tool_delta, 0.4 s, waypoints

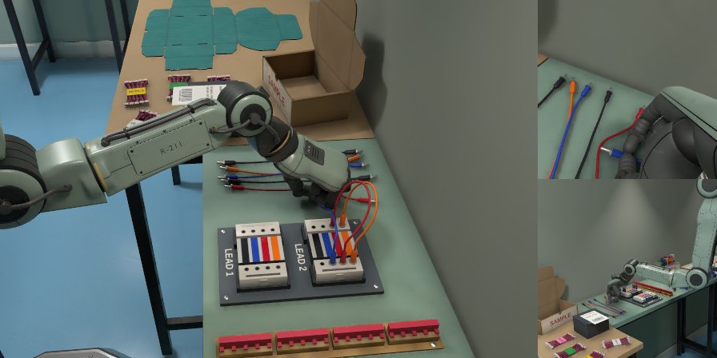R 95 629 712, 2 98 21, 99 0 -12, 0, tips 22 44 129, 25 65 131, 8 53 76, -13 51 68. Base. Camera 633, 0 64 77, 100 -1 0

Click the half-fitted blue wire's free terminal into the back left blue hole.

R504500483t501505498i501495497m500500500r500500500 B500500500
